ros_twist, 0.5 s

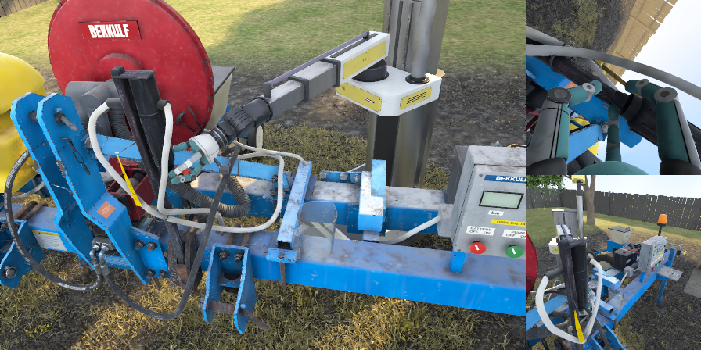R 1000 237 322, 96 12 -24, 24 3 97, 40, tips 0 -28 147, 25 14 146, -25 14 146. Camera 1194 1147 925, -38 -72 -58, -85 52 -9

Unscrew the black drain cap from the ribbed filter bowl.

twist: {linear: {x: 0.000, y: -0.004, z: 0.000}, angular: {x: 0.01, y: -0.01, z: 0.34}}
gripper: {position: 0.041}
thumb: {thumb_x: 0.000, thumb_y: 0.000, thumb_z: 0.000}
index: {index_x: 0.000, index_y: 0.000, index_z: 0.000}
middle: {middle_x: 0.000, middle_y: 0.000, middle_z: 0.000}
